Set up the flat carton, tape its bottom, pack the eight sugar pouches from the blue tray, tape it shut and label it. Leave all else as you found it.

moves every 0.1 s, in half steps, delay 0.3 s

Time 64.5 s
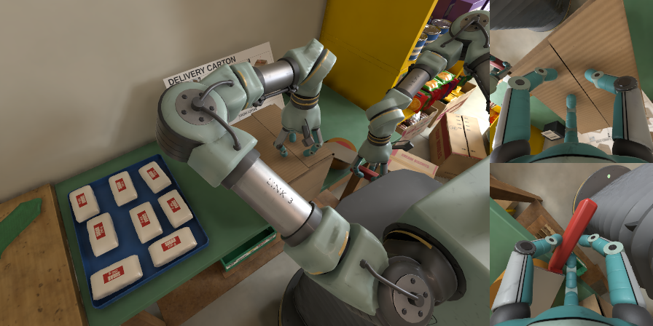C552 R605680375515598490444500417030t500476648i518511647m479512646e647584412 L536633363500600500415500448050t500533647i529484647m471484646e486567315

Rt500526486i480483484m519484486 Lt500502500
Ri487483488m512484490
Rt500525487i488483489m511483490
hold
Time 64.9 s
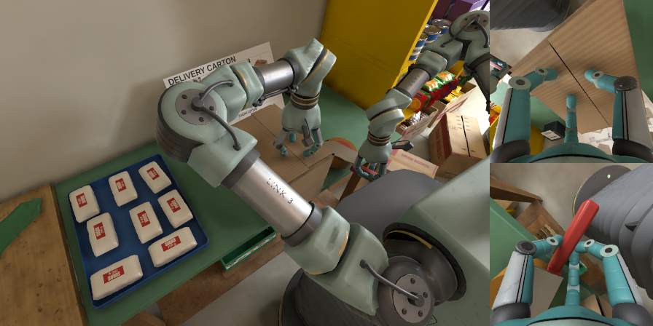C552 R605680375515598490444500417014t500478647i506510643m494510642e647584412 L536633363500600500415500448050t500533647i529484647m471484646e486567315

Ri489482489m510482490
hold
Ri490481489m509481490
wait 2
R498490499t500526486i491481489m508481490
R498478499
R495462502i492480490m507481491
R492448506 Lt500502501
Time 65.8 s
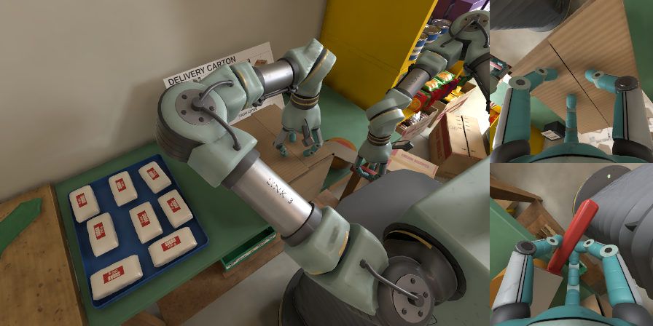C552 R605680375515598490444500417014t500478647i506510643m494510642e647584412 L536633363500600500415500448050t500533646i529484647m471484646e486567315

R487434508
R481424510t500527485i494480491m506480491 Li500497500
R476414515501500503500
R467406520502500505500e509440474
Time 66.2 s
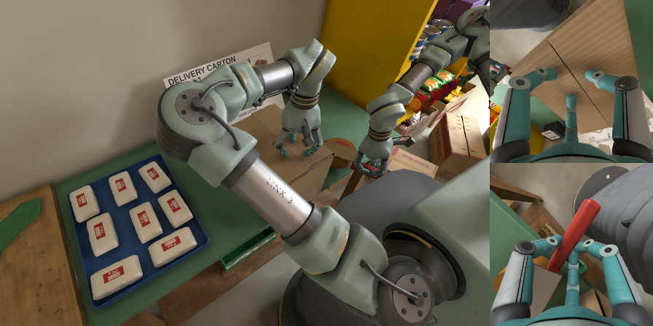C552 R604675376515598490444500417014t500477647i506509643m493509643e648581411 L536633363500600500415500448050t500533646i529484647m471484646e486567315

R462404523504500506500i496480492m505481491
R456406527506500506500
R451410529506498506500t500529484i498480493m504481492 Li500499500m500499500
R448414532506498506500
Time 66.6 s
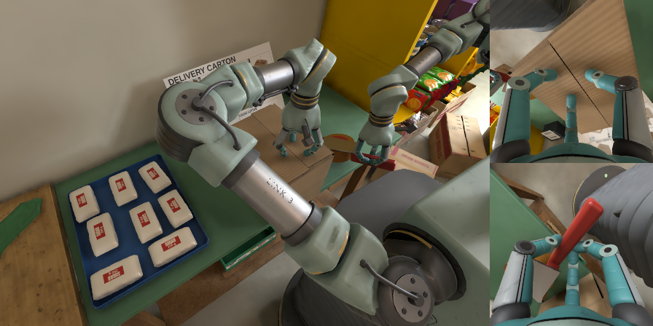C552 R600662379514599490444499417014t500476647i506508642m493508643e650574409 L536633363500600500415500448050t500533647i528483646m471484646e486567315

R442420537506500506500
R439424540506500506500 Li500499501
R436430543506500506500i499481494m504480492
R433434544506500508500
